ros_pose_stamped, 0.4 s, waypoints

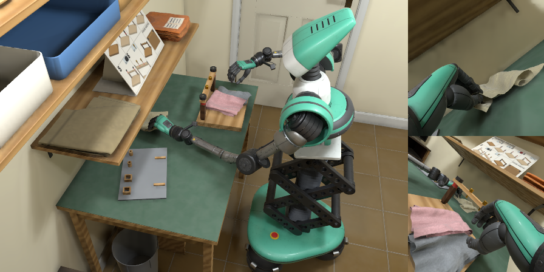R 419 -325 123, 44 38 -82, 62 53 58, 29, tips 15 25 124, 21 69 125, 4 69 125, -12 70 122, -27 71 109. L 751 25 38, 72 -26 -64, -60 24 -77, 0, tips 14 -38 125, 20 -51 126, 4 -47 126, -13 -47 122, -28 -49 109. Base. Camera 165 1366 1286, 18 -72 -67, -97 -25 0
right_pose: {position: {x: 0.4191, y: -0.3254, z: 0.1227}, orientation: {x: 0.397, y: 0.866, z: 0.276, w: 0.125}}
right_gripper: {position: 0.0294}
right_thumb: {thumb_x: 0.0151, thumb_y: 0.0246, thumb_z: 0.1243}
right_index: {index_x: 0.0210, index_y: 0.0687, index_z: 0.1253}
right_middle: {middle_x: 0.0041, middle_y: 0.0692, middle_z: 0.1253}
right_ring: {ring_x: -0.0123, ring_y: 0.0696, ring_z: 0.1217}
right_little: {little_x: -0.0275, little_y: 0.0714, little_z: 0.1089}
left_pose: {position: {x: 0.7506, y: 0.0255, z: 0.0377}, orientation: {x: -0.512, y: 0.747, z: -0.344, w: 0.247}}
left_gripper: {position: 0.0000}
left_thumb: {thumb_x: 0.0141, thumb_y: -0.0384, thumb_z: 0.1252}
left_index: {index_x: 0.0204, index_y: -0.0509, index_z: 0.1258}
left_middle: {middle_x: 0.0041, middle_y: -0.0473, middle_z: 0.1257}
left_ring: {ring_x: -0.0128, ring_y: -0.0470, ring_z: 0.1216}
left_little: {little_x: -0.0279, little_y: -0.0490, little_z: 0.1094}
base: {forward: 0.0000, left: 0.0000, turn_left: 0.000}

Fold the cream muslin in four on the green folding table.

right_pose: {position: {x: 0.4189, y: -0.3247, z: 0.1229}, orientation: {x: 0.397, y: 0.866, z: 0.277, w: 0.125}}
right_gripper: {position: 0.0295}
right_thumb: {thumb_x: 0.0150, thumb_y: 0.0241, thumb_z: 0.1243}
right_index: {index_x: 0.0210, index_y: 0.0686, index_z: 0.1253}
right_middle: {middle_x: 0.0040, middle_y: 0.0696, middle_z: 0.1252}
right_ring: {ring_x: -0.0123, ring_y: 0.0699, ring_z: 0.1217}
right_little: {little_x: -0.0274, little_y: 0.0714, little_z: 0.1089}
left_pose: {position: {x: 0.7488, y: 0.0258, z: 0.0354}, orientation: {x: -0.510, y: 0.749, z: -0.344, w: 0.246}}
left_thumb: {thumb_x: 0.0177, thumb_y: -0.0623, thumb_z: 0.1156}
left_index: {index_x: 0.0195, index_y: -0.0375, index_z: 0.1209}
left_middle: {middle_x: 0.0046, middle_y: -0.0419, middle_z: 0.1229}
left_ring: {ring_x: -0.0128, ring_y: -0.0477, ring_z: 0.1216}
base: {forward: 0.0003, left: 0.0004, turn_left: 0.000}
